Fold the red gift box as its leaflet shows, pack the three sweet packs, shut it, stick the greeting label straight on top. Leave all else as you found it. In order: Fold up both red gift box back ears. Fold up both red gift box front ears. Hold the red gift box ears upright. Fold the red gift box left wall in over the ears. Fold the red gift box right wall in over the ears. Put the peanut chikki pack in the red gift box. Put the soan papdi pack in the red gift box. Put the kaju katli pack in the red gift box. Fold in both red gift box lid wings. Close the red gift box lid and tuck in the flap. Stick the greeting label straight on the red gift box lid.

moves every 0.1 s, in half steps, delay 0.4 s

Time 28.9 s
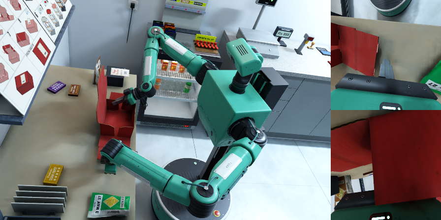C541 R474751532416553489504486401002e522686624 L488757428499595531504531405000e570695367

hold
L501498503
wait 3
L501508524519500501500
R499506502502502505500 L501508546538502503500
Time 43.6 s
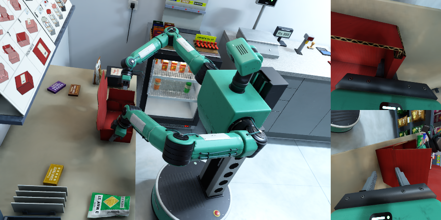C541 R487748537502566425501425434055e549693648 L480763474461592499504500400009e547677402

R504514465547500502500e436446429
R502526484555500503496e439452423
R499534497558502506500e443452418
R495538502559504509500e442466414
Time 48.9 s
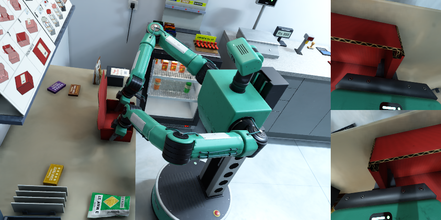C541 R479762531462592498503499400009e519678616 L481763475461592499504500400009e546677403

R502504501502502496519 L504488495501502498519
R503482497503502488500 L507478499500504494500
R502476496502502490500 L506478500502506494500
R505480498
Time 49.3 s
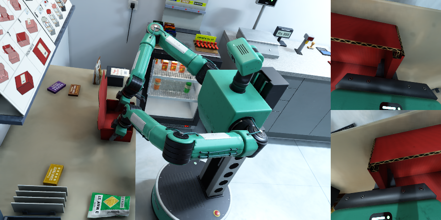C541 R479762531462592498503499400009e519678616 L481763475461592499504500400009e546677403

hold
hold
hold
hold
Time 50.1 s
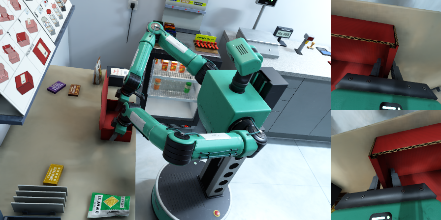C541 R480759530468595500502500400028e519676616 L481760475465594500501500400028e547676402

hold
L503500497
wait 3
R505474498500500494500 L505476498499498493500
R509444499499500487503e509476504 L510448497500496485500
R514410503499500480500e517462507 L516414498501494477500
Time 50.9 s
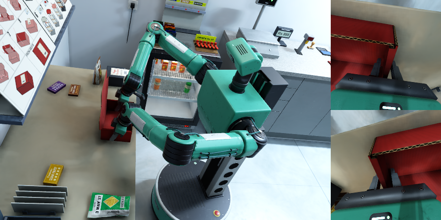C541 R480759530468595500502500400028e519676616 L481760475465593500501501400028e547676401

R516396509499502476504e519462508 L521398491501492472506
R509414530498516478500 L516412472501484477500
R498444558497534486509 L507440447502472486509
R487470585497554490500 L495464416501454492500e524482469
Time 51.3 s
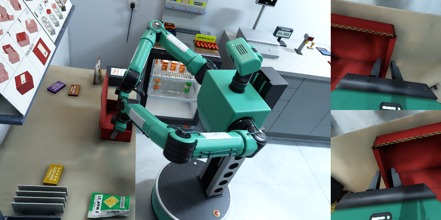C541 R481752531474597499502500400031e520674617 L482753475471596499503500400028e548674402

R479480599496566494509 L487474393501442498509e529482462
R472488594496572494500 L480484390500434500500
R466494579496572494509 L470490399500432500510
R451500562498572495500e504504506 L454496412500430500500
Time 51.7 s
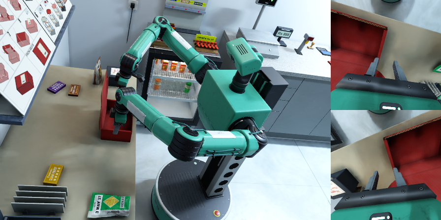C541 R482736539487599500486498401044e526669622 L484737467486599497519500402043e551667400

R439506553498572495508e492500493 L440504419500432500509
R423510540497572497500e478498476 L425510424498432499500
R411514533497572497509e464500461 L413514428498434499508
R406516524497568497500e456500450 L410516440499438502500
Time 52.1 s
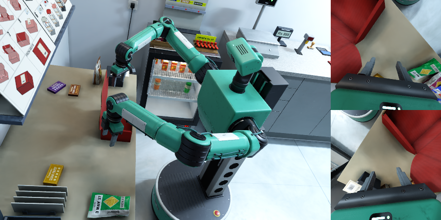C541 R475734558492600502439497421062e534672632 L479734446489599491562500421062e556664393

R407518516497564497504e451502441 L411518444499442502504
R423514509496554498500 L427516457499454502500
R442508504498540499500 L447510470499466502500
R469504502500522500500 L474504485498482504500
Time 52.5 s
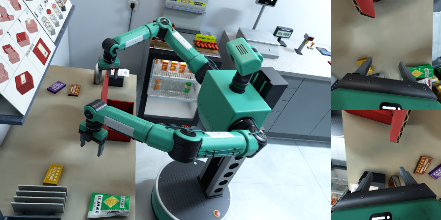C541 R458737566497600502407498463079e530672629 L462736431496599487591499460079e551669399

L493500495
L503498497499500502500
R503496497499500502500
hold
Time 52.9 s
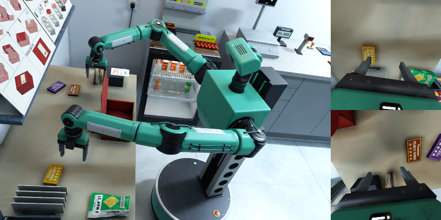C541 R442740569500600500400500497083e522673619 L447740423500599487599499490083e541680415

hold
hold
hold
L507498499
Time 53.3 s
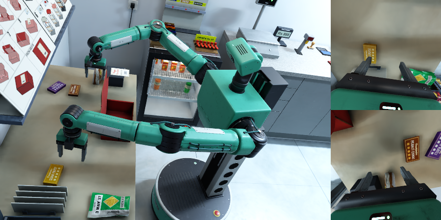C541 R442740568500600500400500499083e521673618 L447740422499599486600500491083e540681418

hold
hold
hold
B502499501
B509496503
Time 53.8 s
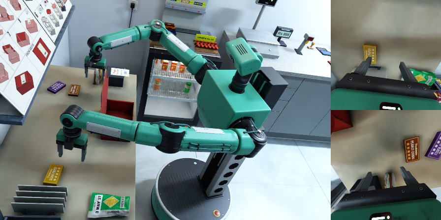C541 R442740568500600500400500499083e521673618 L447740423499599486600500491083e541681417

B521490507
B533485511
B540482513
B539482513
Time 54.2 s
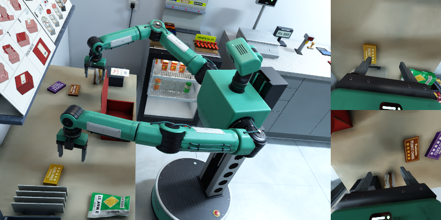C541 R441740568500600500400500499083e521673618 L447739422499599486600500491083e540681417

B533485511
B522490508
hold
R509492499
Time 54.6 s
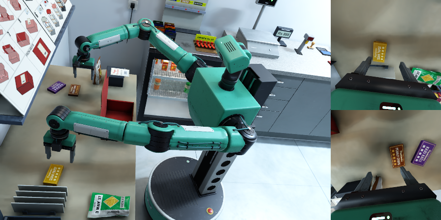C541 R424741564500600500400500495083e505674616 L434741419500599486600499494083e530682417

hold
hold
hold
hold
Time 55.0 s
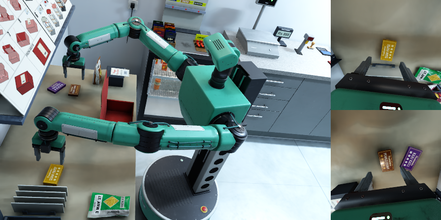C541 R415741561500600500400500494083e492673616 L428740416500599486600499496083e522680415

hold
hold
R502520496 L506498500
R499546493
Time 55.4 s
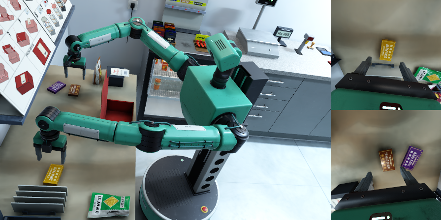C541 R415741562500600500400500494083e492673615 L428740416500599486600500496083e522681416

R495572491500498500500
R496580490
R499574493
R502558496502500501489
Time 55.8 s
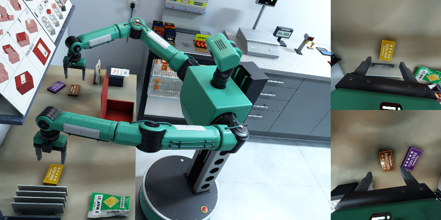C541 R415743561500600500400500494083e492674615 L428740416500599486600500496083e522681415

R503538499
R503524499499500502475
R503510499
hold
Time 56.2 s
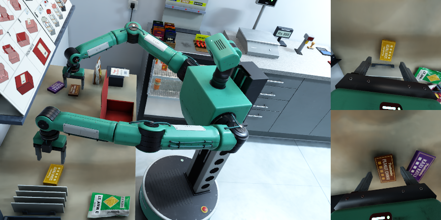C541 R414759560500600500400500493083e489680613 L428740416500599486600500496083e522681416

hold
R503498499e496494490
R504474500
R507444499
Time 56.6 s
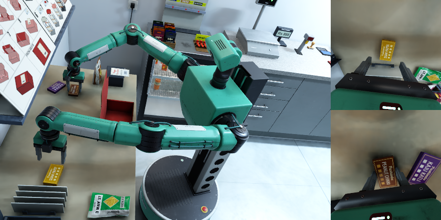C541 R414763560499600500400499493054e488683612 L428740416500599486600500496083e522681415

R517420501500496500500
R537418500500488500500
R575434502500474500500
R612454505500462500500
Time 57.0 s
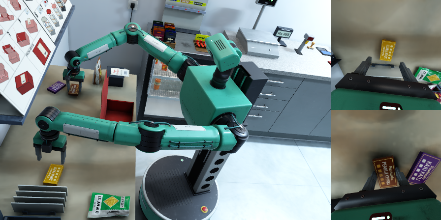C541 R414761560500600500400500493054e488681612 L428740416500599486600500496083e522681416

R635464508500456500500e560494576
R643464509501452498500e561500573
R646462508501448498500e563508569
R646462503499446497500e559514561
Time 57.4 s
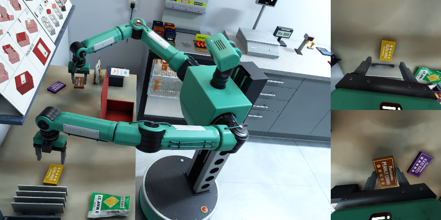C541 R425746560499600500402499480054e494676619 L428740416500599486600500496083e522681415

R642464491499444497500
R634466473501442498500
R618474444501434498500
R596484414501430498500e466464462
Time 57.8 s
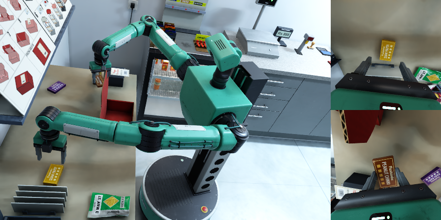C541 R454739562499600500415499447054e508676636 L428740416500599486600500496083e522681416

R567496385501432498500e434444423
R544502365501438498500e415438392
R524508356499442497500e410446366 L503498497
R510510359498448499500e418460363
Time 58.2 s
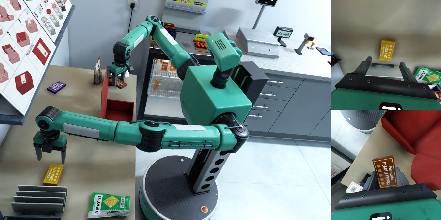C541 R479734554499600500446499416054e515678642 L428740416500599486600500496083e522681416

R503510387498460499500e438480388
R499506422498474499500e460492419
R500502459498488499500
hold
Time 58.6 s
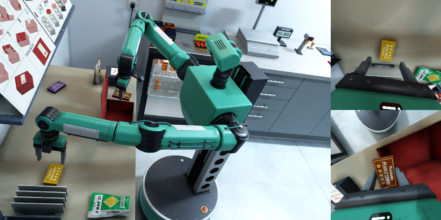C541 R486735527500600500487500401054e500666622 L428740416500599486600500496083e522681416

hold
hold
R499524497500498500500 L508522497
R497554497 L509548493500498500500
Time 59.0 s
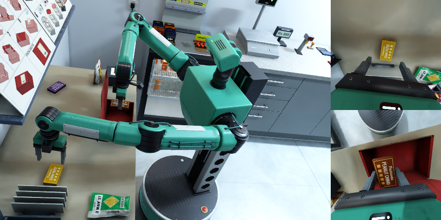C541 R486736513500600500503500400054e491663605 L428740416500599486600500496083e522681416

R499584497 L511576489
R501596498e478540480 L510584491500498500500
R504590500e480536481 L509578493
R504570500e483532482 L506560496501498503489
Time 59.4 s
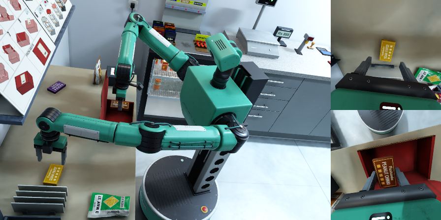C541 R486740513500600500504500400054e490664605 L429743416500599486600500496083e522682415

R504544500 L504540500
R504522502499500502513 L506526500500500500469
R503506499 L504512502
hold
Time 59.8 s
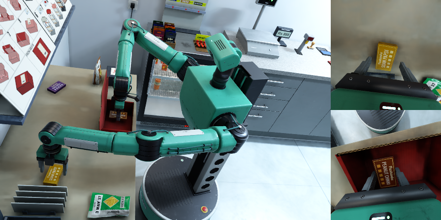C541 R485758513501600500504500400054e486671602 L430759414500599486600499497083e522689412

hold
R500492500 L504498500
R500468500 L504474500
R502434501 L506446500
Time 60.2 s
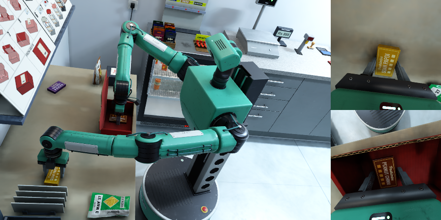C541 R485763513500600499504499400067e484675601 L430764414500599486600500498054e522692412

R504396502e522454515 L517420507500504500500
R503376508500502500500e528446520 L533414514500512500500
R504400528500510500500 L559428524500522500500
R504440549500520500503 L584450537500532500500
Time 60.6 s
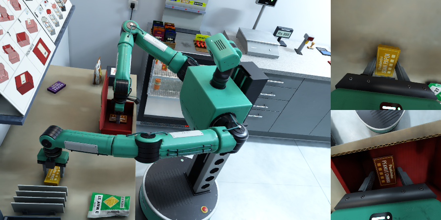C541 R485759513500600499504499400067e485674601 L430761414500599486600500498054e522692412

R499468586501534498500 L603460549500540500500
R496478621503548499500e566526613 L615458558501546498500e563438435
R490486645502558501500e584542627 L621458564501550498500e561444447
R480490650500564500504e592558624 L622462571501552498500e555456455
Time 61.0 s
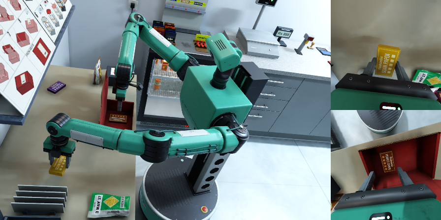C541 R486738517500600499499499400069e491665607 L438746418498599486599500486054e527679404

R457496632501572498500e578560595 L615468577501554498500e541468467
R435504607503578499500e552546558 L606476584503556499500e529474482
R403514579504580500500e516522519 L594486597501560498500e512480498
R374522554504576502503e484500487 L582492611501566498500e491488518
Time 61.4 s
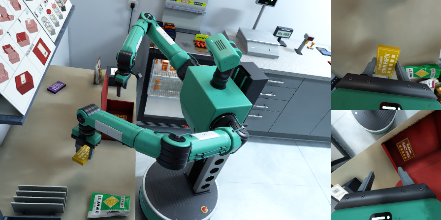C541 R484734543499600499464499407074e505670630 L461738430493599487589500454054e540665389

R357526532502570501500e455482458 L558500627501566498500e466496542
R351530515502566501500e436476439 L535506637501562498500e448502563
R348530501504564502500e426476422 L513510642501556498500e434510581
R349530494503560503504e420484409 L499514640501552498500e431520590
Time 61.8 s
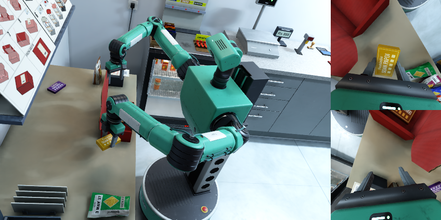C541 R468735563500600499421500439077e517680644 L482733449488599491563500422054e548659384

R349528488503558503500e418492399 L492514615503542499500e443520581
R351528484501558503500e418504389 L493510581502530501500
R356528482501554503500e420518379 L496504542502516501500
R360526482502552505500 L500500515
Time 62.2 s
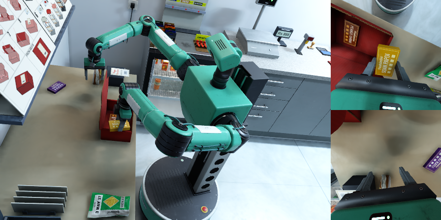C541 R438742566501600500402501482081e506676634 L488735477487599496525499403054e539658396

R379522483502544505500 L502496501502502501500
R411516485502532505500
R447510491501520503500
R479504494
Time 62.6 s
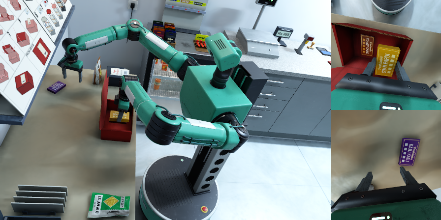C541 R407748564502600500402502522081e490676613 L487737492487599499506500400054e530661409

R495500496501502503500
hold
L503498499
hold
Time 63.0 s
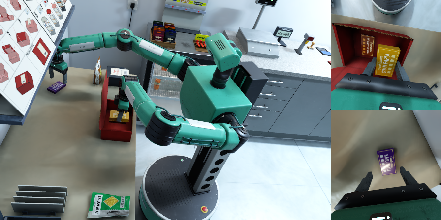C541 R391751563501600500409501542081e480683592 L486737492486599500505500400054e530661409

hold
L501498498
hold
L501498498
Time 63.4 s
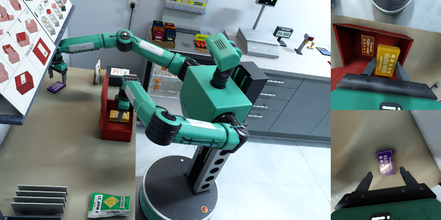C541 R390751562500600500409500542081e479684591 L487737492486599500505500400054e530661409

hold
hold
R500506496 L504524500
R497518490 L504554500
R494532489 L503584499
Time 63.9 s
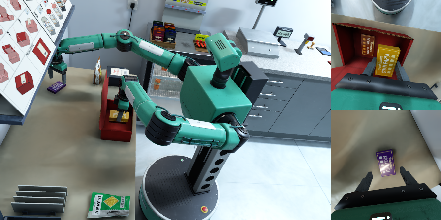C541 R390751562500600500409500542081e479684591 L486737492486599500505500400054e530661409

R496540490 L501596498
R499536493 L502588501
R503530497500500500491 L504568502e485536511
R504522500 L504542500
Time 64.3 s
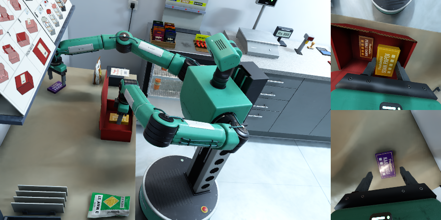C541 R389754561500600500409500542081e478685590 L486745492486599500505500400054e529664410

R504518500499500502475 L503520497500500500513
R503508499 L503506499
R503502499
hold
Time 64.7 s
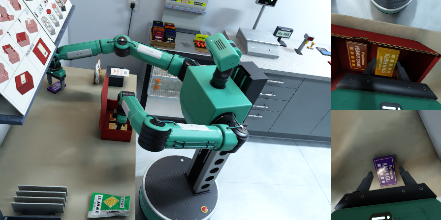C541 R388762560500600500409500542072e477690587 L486762492487599500505500400054e525673411

R503498499 L501494498
R504472500 L501472498
R506444500502498501500 L503442499
R518420499502494501500 L504406495502498501500
R538420498500490500500 L505386489503492499497
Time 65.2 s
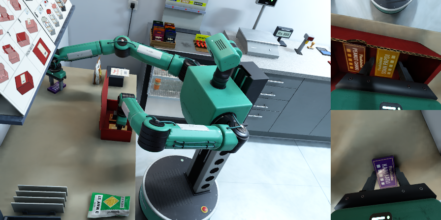C541 R388764560500600500409500542054e477691587 L486764492487599500505500400067e524675412

R569440500498480499500e529446566 L507396473509480495500e532458463
R599466501500468500500 L507420455515466489496e537476446
R623478501501460498500 L508440438523454486500e543496427
R638478500499456497500 L508452428528444484497e548510414
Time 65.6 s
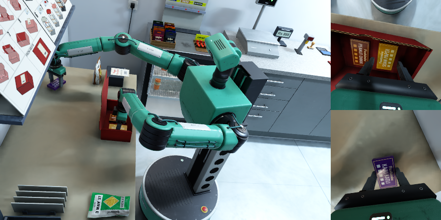C541 R389755560500600501408499540054e478686589 L486753492487599500506501400067e527669410

R646476501499454497500 L508462421531438482500e554520410
R647476504498452499500 L509464419530436480496e562518413
R647476506499450497500e563518589 L508464421530438480500
R648474509499448497500e562528581 L507462421529436482496
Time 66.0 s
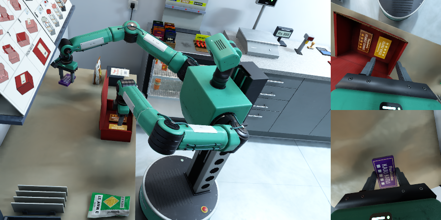C541 R407746560499600501402499521054e488675608 L487735484492599508528510404061e535663399

R647472506501446498500e560524570 L507464421531436482500
R647470500501446498500e556518558 L505462418531436482497
R639470481501442498500e539514537 L505462418531438482500
R629470460499436497500e518498514 L503462419529438482500
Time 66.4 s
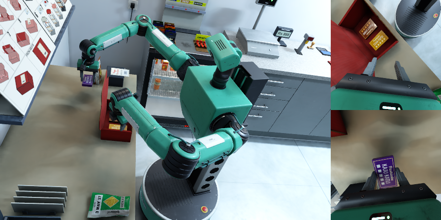C541 R437741561499600500401499487054e502674629 L488727467498596528569521430054e548666380

R609476428499432497500 L501470434524448484500
R587482399501432498500 L501478451518464488500
R559492377501436498500e424442406 L500488474511480494500
R539498363501440498500e415436381 L500496489
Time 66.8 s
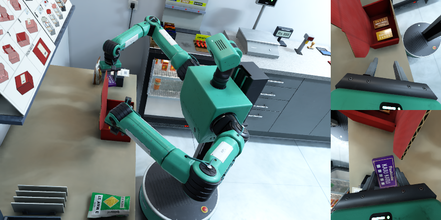C541 R467736561499600500414499450054e514679642 L489719450493588547594521474047e564670365

R525504355499444497500e413446363
R513506352498448499500e420462353
R504510353498450499500e428476348
R498512352498452499500e438490345
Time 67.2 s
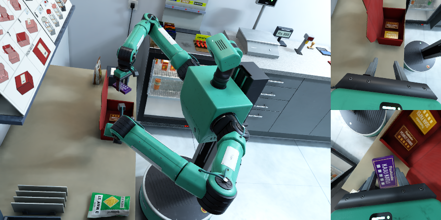C541 R485733542499600500446499416054e507671633 L489715440486582555599514505047e574672359

R496510377498460499500e456500376
R497506412497472501500
R498502452497484501500
R501500481
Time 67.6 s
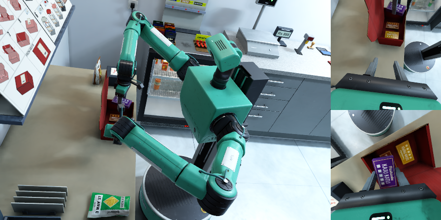C541 R487734512500600500482500402054e490662604 L489715440486582556599513505047e574672359

hold
hold
L502498501
hold
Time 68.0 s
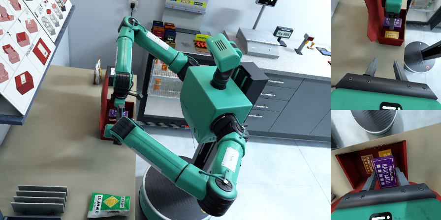C541 R486736493500600500503500400054e484662585 L489715439486582556599513505047e575672359

hold
R501498503 L503498503
hold
R501498503
L501498503
hold
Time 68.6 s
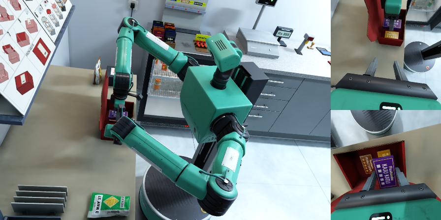C541 R486736492500600499504499400054e483662584 L489715439486582556599514505047e575672359

R502504501
R504524502
R506548500
R506568502500502500500e487530484
R504576502e485532483
R502570501
